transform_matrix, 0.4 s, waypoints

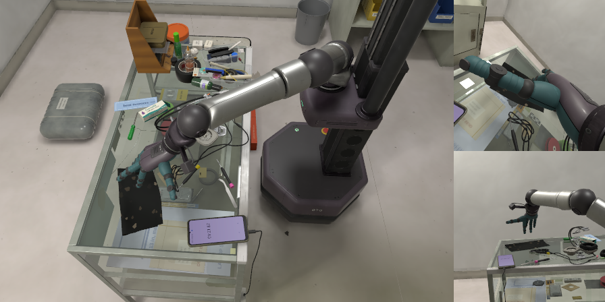R 600 505 838, 0 0 -100, 97 24 0, 96, tips 123 8 35, 21 106 124, 4 153 102, -13 102 122, -35 111 98. Camera 385 966 1631, 3 -58 -81, -100 -6 0
matrix: -0.241 0.971 0.000 0.600 0.971 0.241 0.000 0.505 0.000 0.000 -1.000 0.838; gripper: 0.096; thumb: 0.123 0.008 0.035; index: 0.021 0.106 0.124; middle: 0.004 0.153 0.102; ring: -0.013 0.102 0.122; little: -0.035 0.111 0.098

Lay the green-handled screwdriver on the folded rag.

matrix: -0.241 0.970 0.000 0.600 0.970 0.241 0.000 0.505 0.000 0.000 -1.000 0.837; gripper: 0.090; thumb: 0.078 -0.016 0.104; index: 0.016 0.106 0.124; middle: 0.004 0.062 0.113; ring: -0.012 0.052 0.106; little: -0.031 0.073 0.108
